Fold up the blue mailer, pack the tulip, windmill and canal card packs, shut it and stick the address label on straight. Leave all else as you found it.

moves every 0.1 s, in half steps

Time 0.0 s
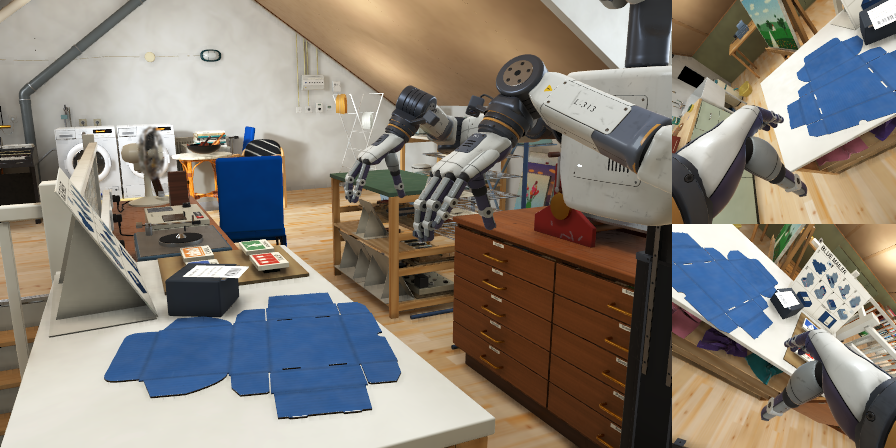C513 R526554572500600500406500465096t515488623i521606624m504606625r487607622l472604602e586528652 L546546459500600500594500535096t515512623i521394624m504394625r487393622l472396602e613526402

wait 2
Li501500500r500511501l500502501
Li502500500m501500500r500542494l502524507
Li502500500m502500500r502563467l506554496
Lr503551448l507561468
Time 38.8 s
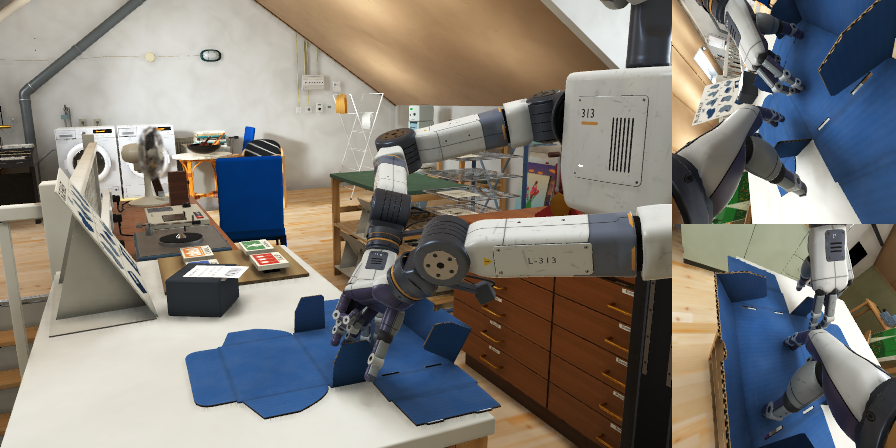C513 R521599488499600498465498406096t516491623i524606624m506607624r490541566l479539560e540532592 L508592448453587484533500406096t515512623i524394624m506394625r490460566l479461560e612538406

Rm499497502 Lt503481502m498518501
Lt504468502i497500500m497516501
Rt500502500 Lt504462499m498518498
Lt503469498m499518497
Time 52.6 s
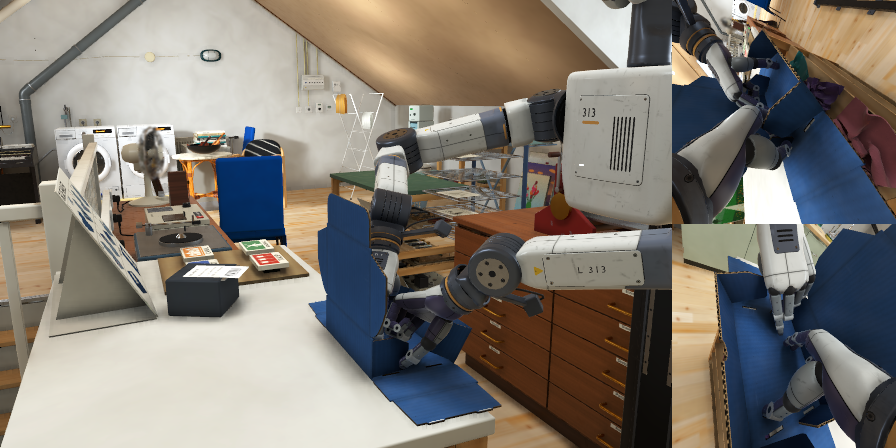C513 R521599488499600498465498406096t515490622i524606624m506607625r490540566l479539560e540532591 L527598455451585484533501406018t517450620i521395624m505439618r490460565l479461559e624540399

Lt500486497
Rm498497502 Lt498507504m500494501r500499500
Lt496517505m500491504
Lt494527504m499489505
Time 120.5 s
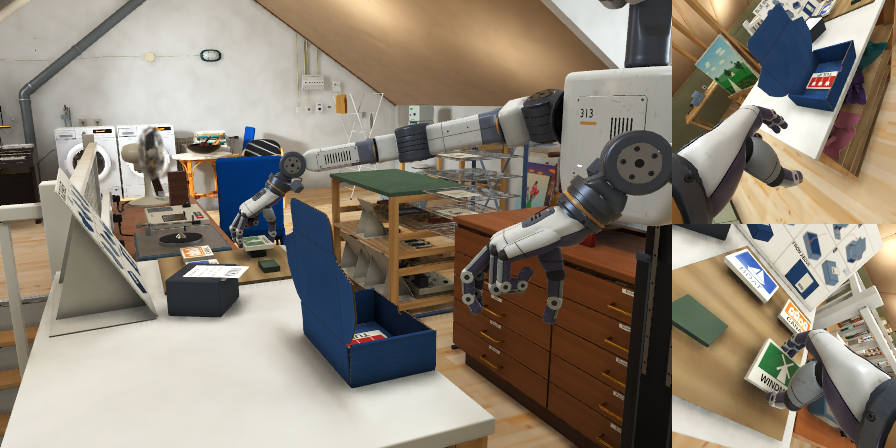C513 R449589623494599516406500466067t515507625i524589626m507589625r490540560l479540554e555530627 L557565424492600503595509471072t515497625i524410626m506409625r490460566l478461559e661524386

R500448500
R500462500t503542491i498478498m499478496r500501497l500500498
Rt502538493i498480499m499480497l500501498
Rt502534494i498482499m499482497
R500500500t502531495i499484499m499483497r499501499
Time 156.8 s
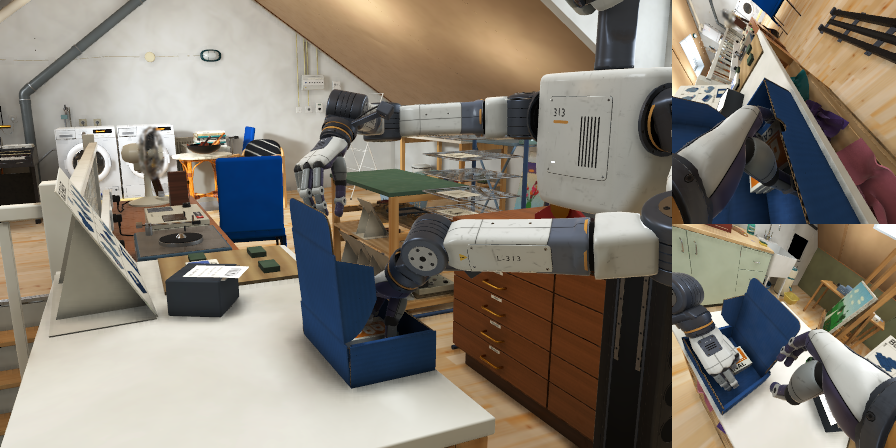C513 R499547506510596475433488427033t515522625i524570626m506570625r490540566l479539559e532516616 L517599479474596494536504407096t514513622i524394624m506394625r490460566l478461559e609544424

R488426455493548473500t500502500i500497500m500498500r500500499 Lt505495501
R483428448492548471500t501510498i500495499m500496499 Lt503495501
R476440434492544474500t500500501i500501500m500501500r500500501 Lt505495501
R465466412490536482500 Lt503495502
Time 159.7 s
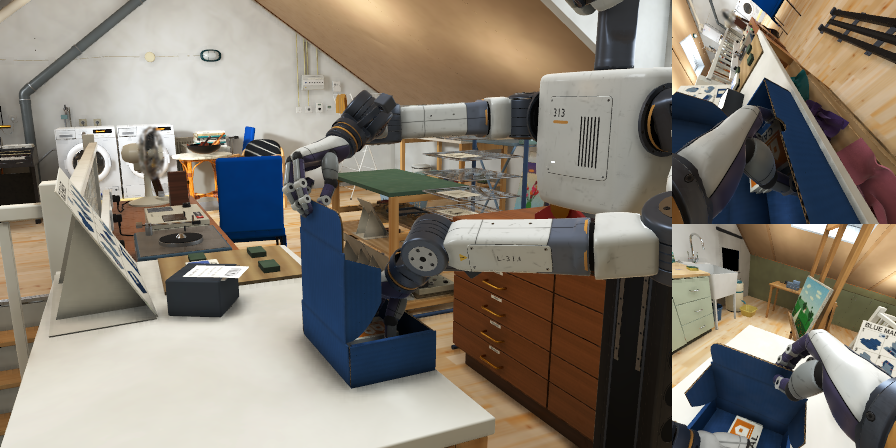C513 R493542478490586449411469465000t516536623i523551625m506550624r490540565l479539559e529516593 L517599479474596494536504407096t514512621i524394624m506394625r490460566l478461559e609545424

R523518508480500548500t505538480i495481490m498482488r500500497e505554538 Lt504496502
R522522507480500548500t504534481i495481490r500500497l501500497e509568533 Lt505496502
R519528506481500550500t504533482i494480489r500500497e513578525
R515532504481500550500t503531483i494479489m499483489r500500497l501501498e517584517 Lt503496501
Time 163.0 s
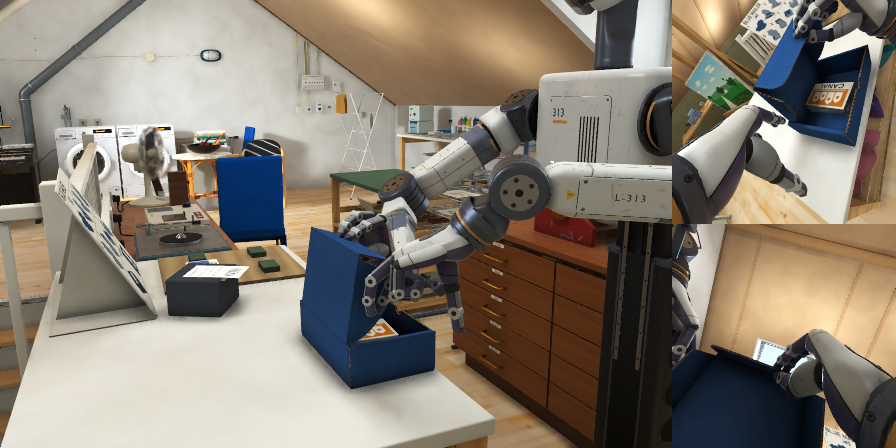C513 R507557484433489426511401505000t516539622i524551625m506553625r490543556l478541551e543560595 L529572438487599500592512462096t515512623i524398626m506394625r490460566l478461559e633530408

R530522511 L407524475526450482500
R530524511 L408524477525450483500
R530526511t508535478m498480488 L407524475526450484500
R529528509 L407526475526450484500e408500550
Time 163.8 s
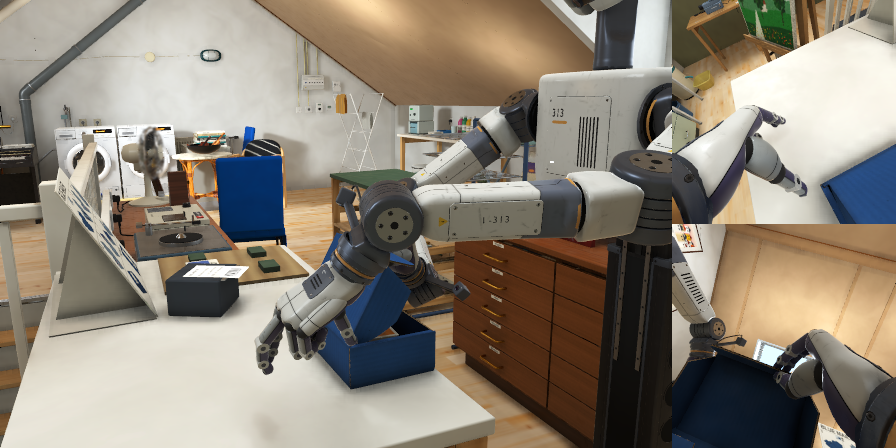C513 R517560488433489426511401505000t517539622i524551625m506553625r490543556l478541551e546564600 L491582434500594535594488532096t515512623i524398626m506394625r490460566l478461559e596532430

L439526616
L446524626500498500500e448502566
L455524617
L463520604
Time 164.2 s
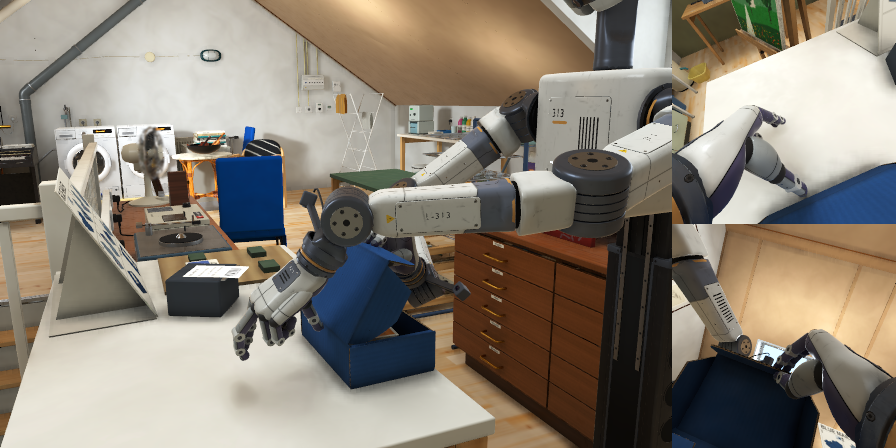C513 R518560488433489426511401505000t517539622i524551625m506552625r490543556l478541551e546564600 L480586457500593537592486536096t515512623i524398626m506394625r490460566l478461559e585533443

Rt508536477 L480524575
L496528549
L503524522
L504512509
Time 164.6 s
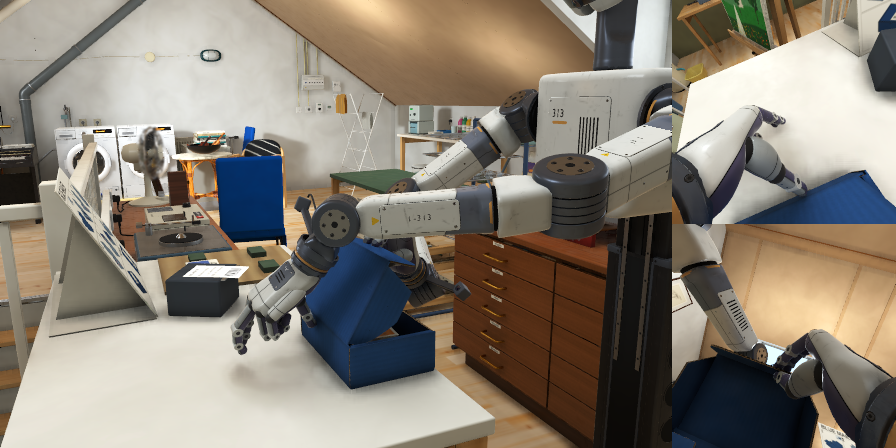C513 R518561488433489426511401505000t517539622i524551625m506552625r490543556l478541551e546564600 L478590469500593537592486536096t515511623i524398626m506394625r490460566l478461559e583535449

hold
Lt500502499
Lt500503499
Rt503511495i500499500m500503499l501500500 L499504498t500504499
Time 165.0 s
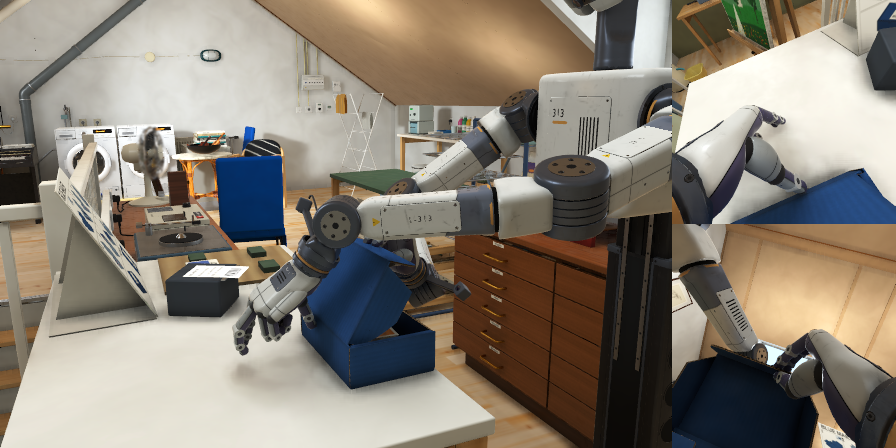C513 R518561488433489426511401505000t517539622i524551625m506552625r490543556l478541551e546564600 L478591469500593537592486536096t515510624i524398626m506394625r490460566l478461559e583535448

Rt496474502i500499500m501508500
Rt495465502i500499499m502509500 Lt499505499
Rt496466501i499498499m503510500
Rt498480499m503512501
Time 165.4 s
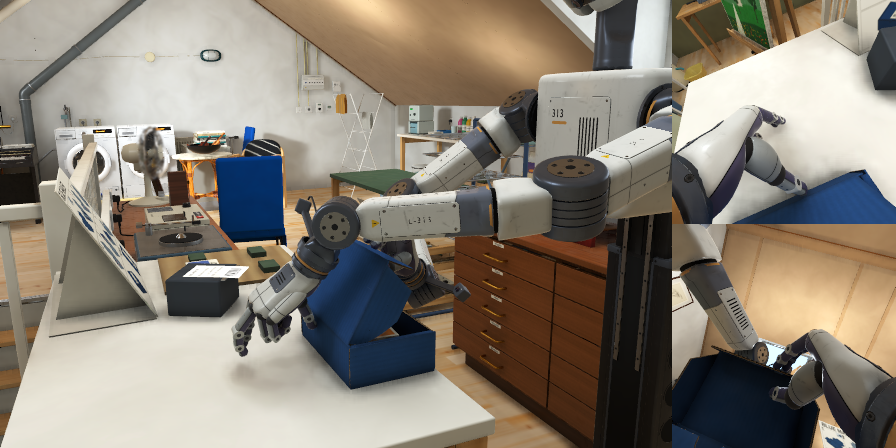C513 R517562488433490426510401504033t513510625i525553625m508562624r490543556l479542551e546564600 L478591469500593537592486536096t516512623i524398626m506394625r490460566l478461559e583535448

Rt499494499m502513502 Lt499503499
Rt499502500m501515502
Rt500504501m501514501
Rt500504501m501514500
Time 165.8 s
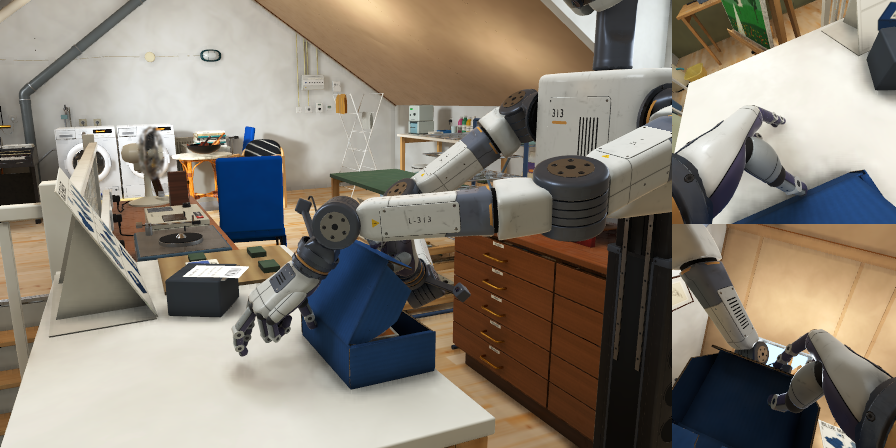C513 R517562488433490426510401504046t512506624i524554626m511580626r490543556l479542551e546564600 L478591469500593537592486536096t515512623i524398626m506394625r490460566l478461559e583535448

Rm501513499
Rm501508499 Lt499503498
hold
Lt499502499
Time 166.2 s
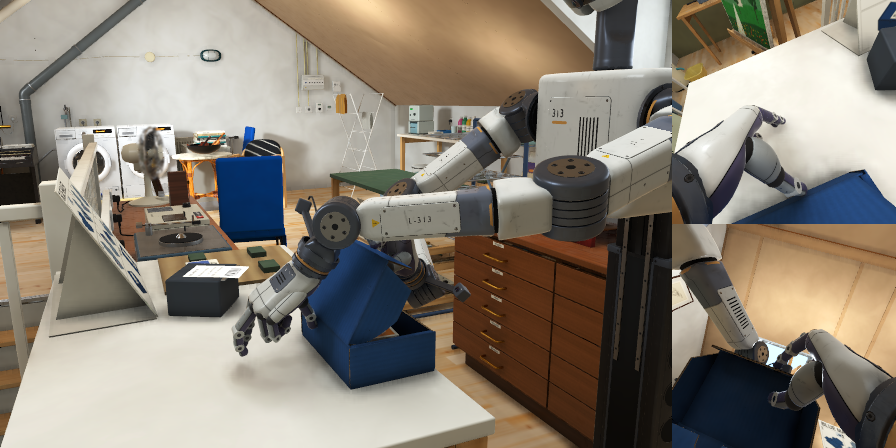C513 R517562488433490426510401504050t512508625i524554626m512592625r490543556l479542551e546564600 L478591469500593537592486536096t515512622i524398626m506394625r490460566l478461559e583535448

Lt499500500
R500504500502500496500 L498502497500498497500t500498501
R502506499503498490500 L496506491503496490500t500497501
R503510500508500477500e500496514 L496506491503496490500t500499501
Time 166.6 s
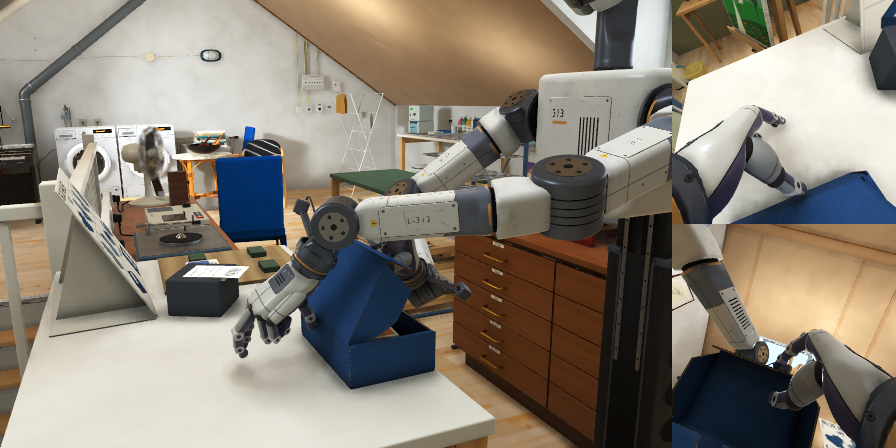C513 R517562488433493426507400503050t512508625i525554626m512592625r490543556l479542551e546564601 L478592468502593537591484537096t515511623i524398626m506394625r490460566l478461559e582535450

R503512500514502464500 Lt500501500
R504512502521506453500
R508514501524506447500
R510516503525508448500e501498519
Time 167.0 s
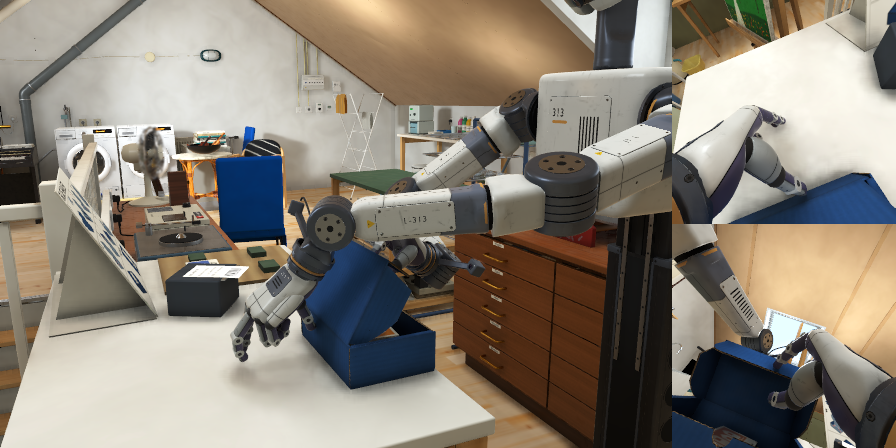C513 R518565488433521429478403492051t512508625i525555626m512592625r490543556l479542551e547564606 L478592468503592538591481537096t515512623i524398626m506394625r490460566l478461559e581534452

R510518503524508451500e496494508
R507518503523508457500e493492500
R508520501520506459500e492492496
R507522500515504470500e495494493 L499500498
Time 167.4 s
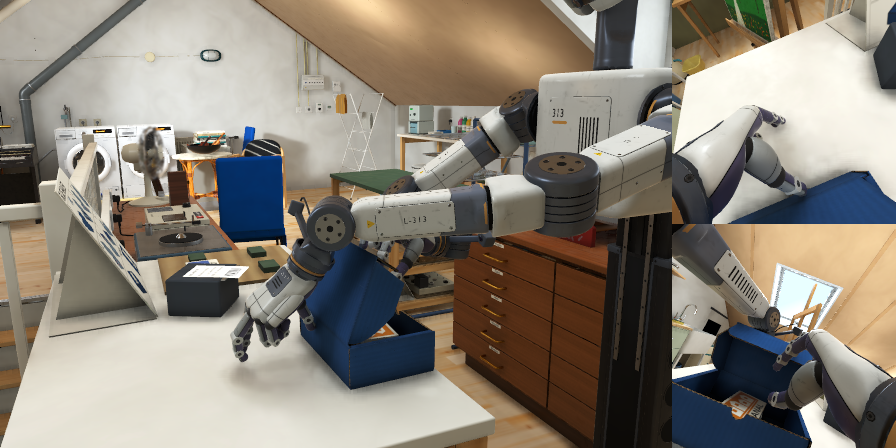C513 R521570489441551437449416479050t512508625i524552625m512594625r490543556l479542551e546563607 L478592468503592538591481538096t515511623i524398626m506394625r490460566l478461559e581534452

R506528501509502484500t500499500m498497501
R504532502503500498500m496494501 Lt500501500
R504534502499500506500m495492501 L500502500502500499500
R504534502497500510500m496490501
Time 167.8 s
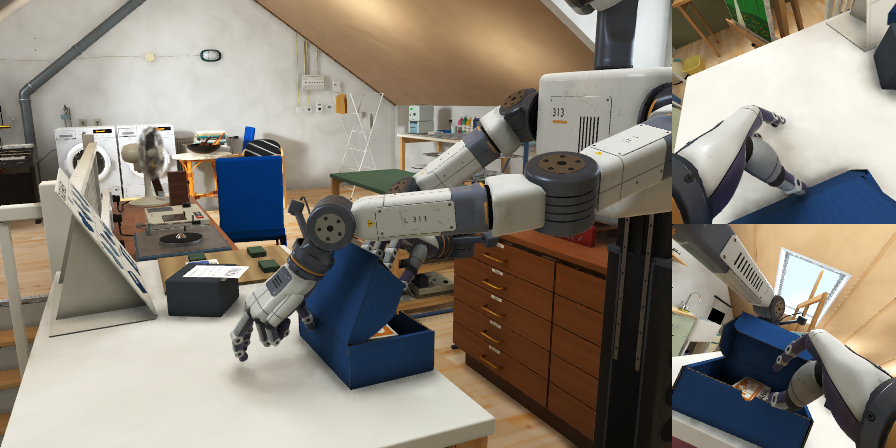C513 R522574490444556440445420477050t512507625i524551625m510593626r490543556l479542551e548565607 L478592468503592538591481538096t515511623i524398625m506394625r490460566l478461559e581534452

R506530501494500512500t500498500m498498500
R507530503494500512500t500497500m498505500
R510532503495500513500t500496499m498507499
R510534503495500513500m498506499e512514496
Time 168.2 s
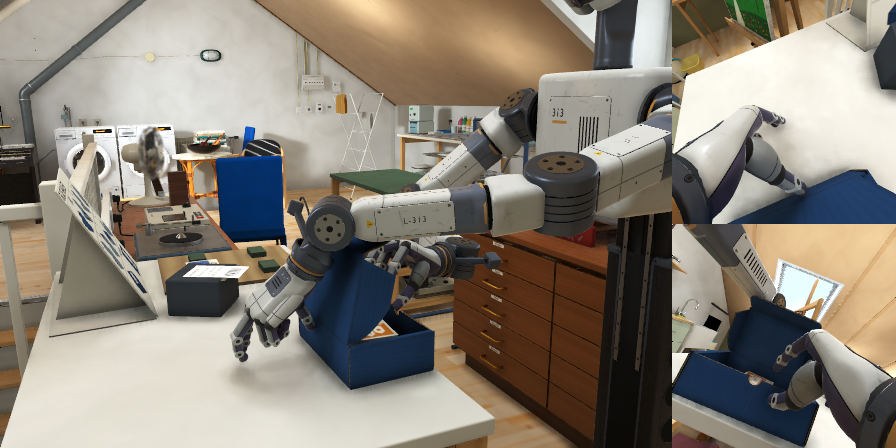C513 R523581490439549438452415480052t512505625i524551625m506592626r490543556l479542551e551569607 L478592468504592539591481537096t515511623i524398625m506394625r490460566l478461559e581534452

R507532503495500511500m498503499 Lt500502499
R503524500497500507500t500499500
R503514500t500499500
R500504500498500501500
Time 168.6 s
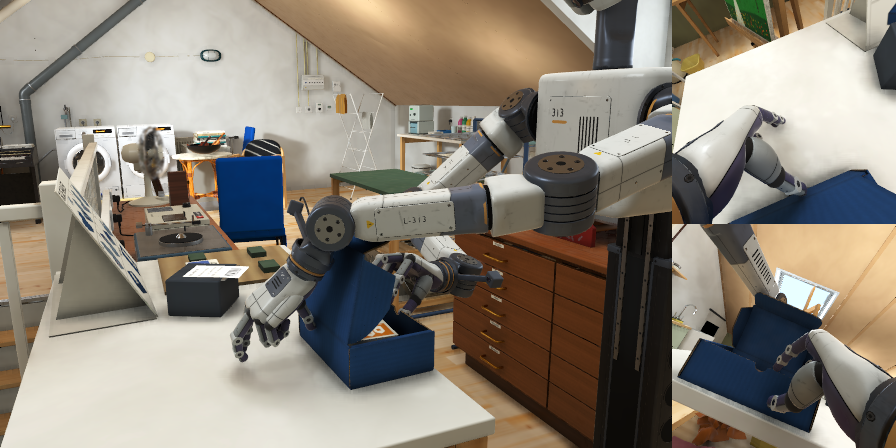C513 R524586490436544437457412482055t512503624i524551625m504594625r490543556l479542551e553571606 L478592468504592539591481537096t515512623i524398625m506394625r490460566l478461559e581534452

hold
R500500500
R500500500 Lt501501499
hold
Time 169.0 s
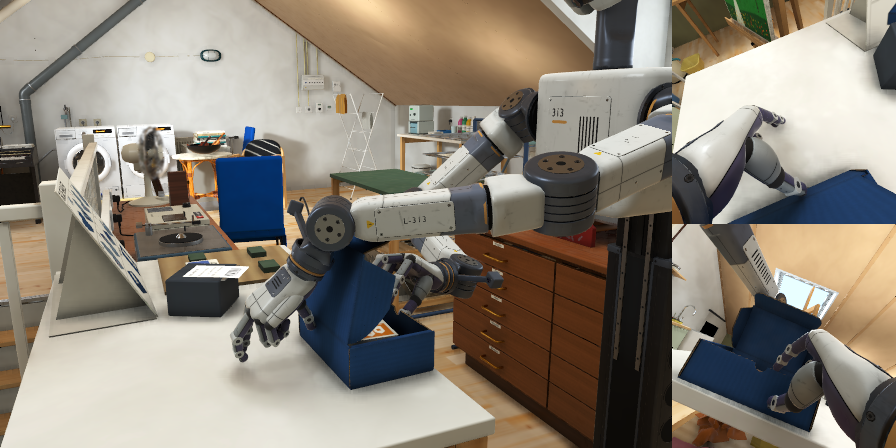C513 R524586490436544436457412482056t512502624i524552625m504595625r490543556l479542551e553571606 L478592468504592539591481537096t515512622i524398625m506394625r490460566l478461559e581534452

Lt501499500
Lt500500501
Lt499500501
hold
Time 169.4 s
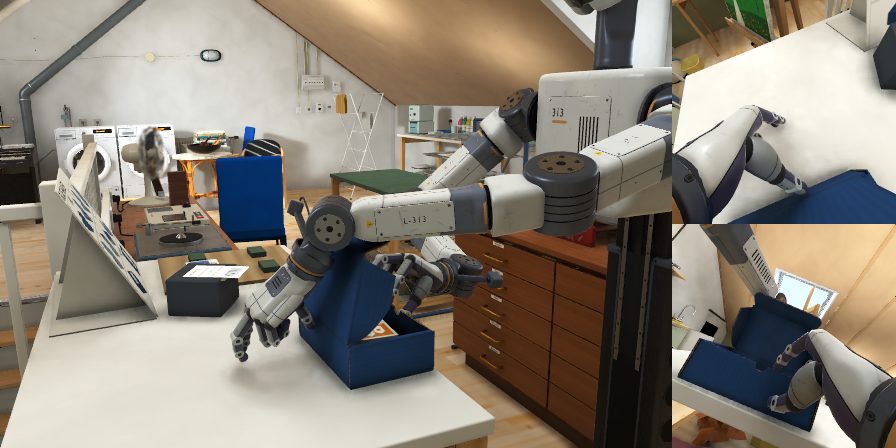C513 R524586490436544436457412482056t512502624i524552625m504595625r490543556l479542551e553571606 L478592468504592539591481537096t516511623i524398625m506394625r490460566l478461559e581534452

hold
R508462504508500480500
R515422507516500460500e469462515 L500500497t499502499
R516394506520498449500e451442503 L503496483500500503500
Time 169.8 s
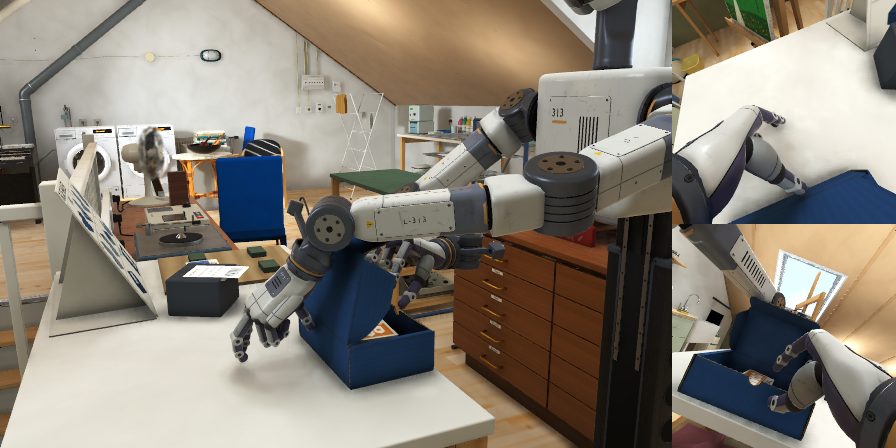C513 R526577491445558440442422477055t512502624i524551625m504595625r490543556l479542551e551568608 L478592468504592539591481537096t515512623i524398625m506394625r490460566l478461559e581534452

R508398501523498450500e444430486 L507492468498500504500
R497394495525498448500e442420470 L509490457498498504500
R486392490524498447500e441410458 L511488456498498504500t500499500
R479396491524500447500e447406452 L509490457499500506500
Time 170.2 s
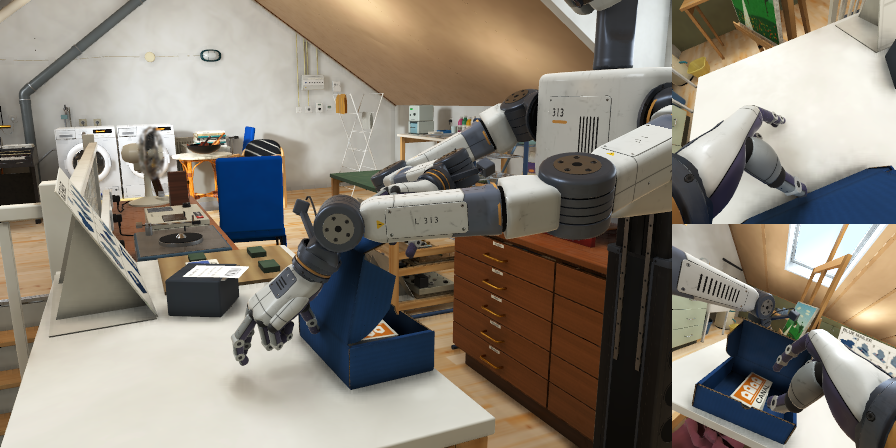C513 R526557491471582450420451466055t512502624i524551625m504595625r490543556l479542551e539553603 L480590459501593537591484539096t515512623i524397625m506394625r490460566l478461559e584534447

R473402490524500447500e454408449 L508490460499500506500
R462422485522500448500e468418447 L506494474
R448444478522500448500
R433468474522500448500
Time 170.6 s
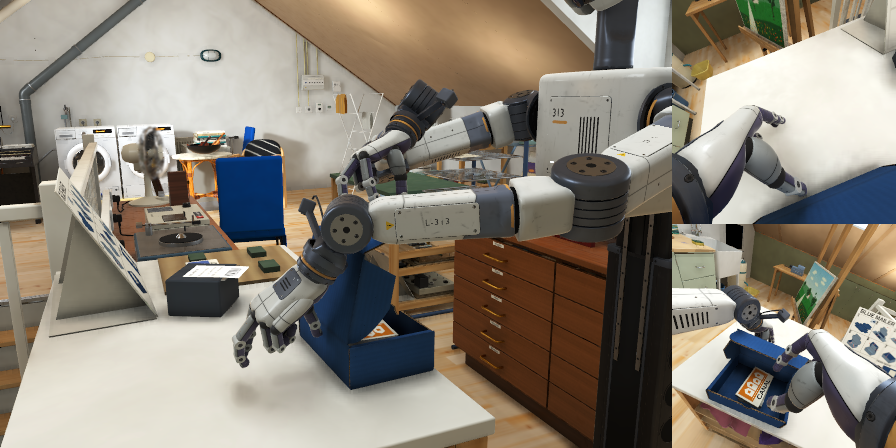C513 R518542488503593464408488462055t512502624i524551625m504595625r490543556l479542551e532536593 L480589455499593537591486539096t515512623i524397625m506394625r490460566l478461559e586534443

R423484471522500448500
R422494469520500449500
R428496470519500455500
R455498481512500472500
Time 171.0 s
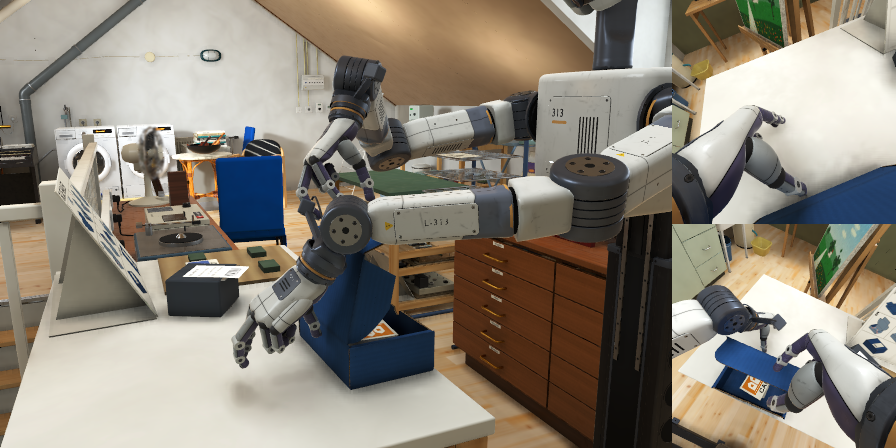C513 R505541483534591478411524462055t512502624i524551625m504595625r490543556l479542551e532526578 L480589455499593537591486539096t515512623i524397625m506394625r490460566l478461559e586534443

R481500494
hold
hold
hold
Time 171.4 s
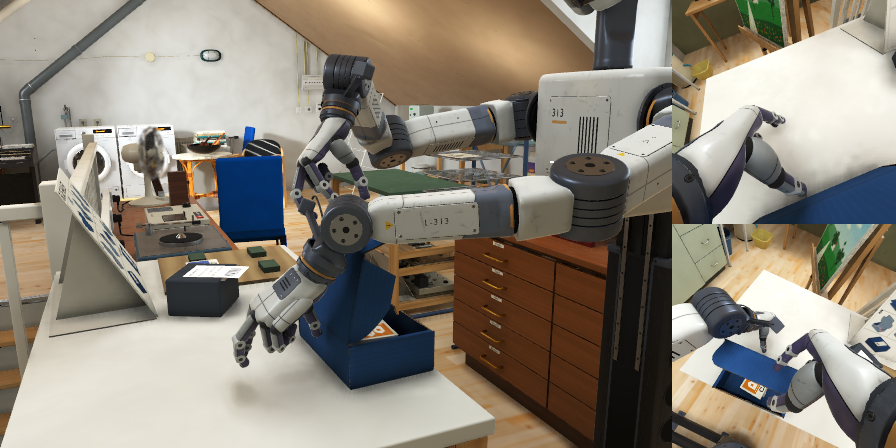C513 R504541483536591478411526462055t512502624i524551625m504595625r490543556l479542551e532525575 L480589455499593537591486539096t515512623i524397625m506394625r490460566l478461559e586534443

hold
hold
R503500500 L499498498
R504498502
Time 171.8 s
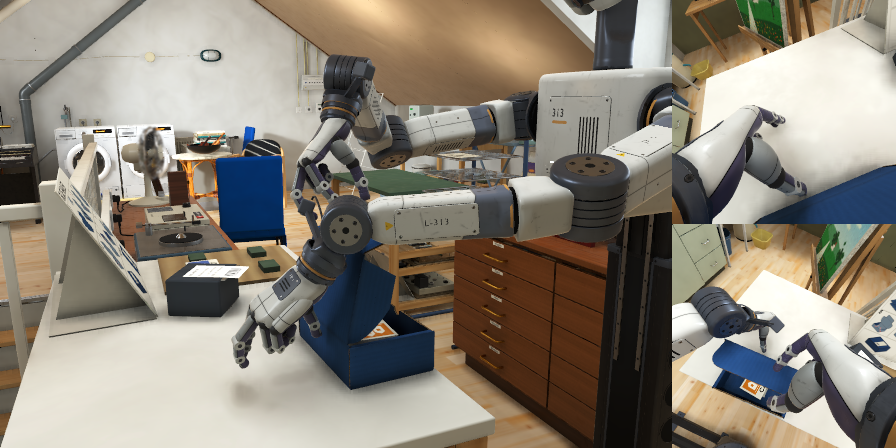C513 R504541482535591478411526462055t512502624i524551625m504595625r490543556l479542551e532525575 L480589455499593537591486539096t515512623i524397625m506394625r490460566l478461559e586534443

hold
hold
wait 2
R503514500
R503528500
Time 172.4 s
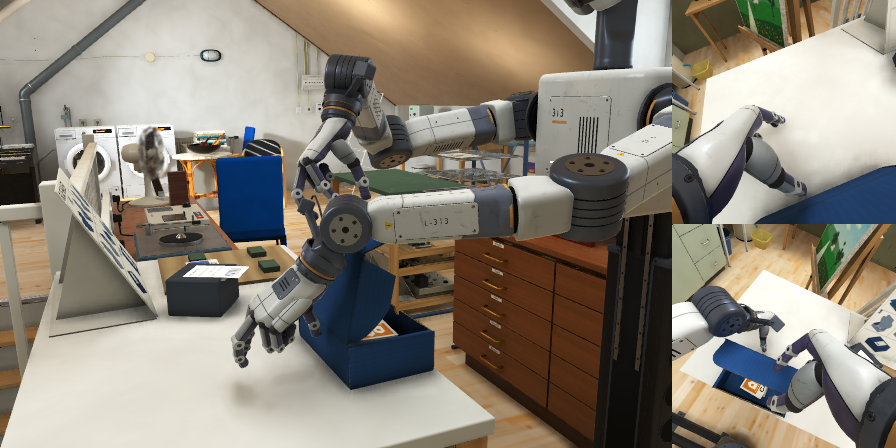C513 R505541483535591478411526462055t512502624i524551625m504595625r490543556l479542551e532525576 L480589455499593537591486539096t515512623i524397625m506394625r490460566l478461559e586534443

R504538502
R501538502
R503536500
R506532501
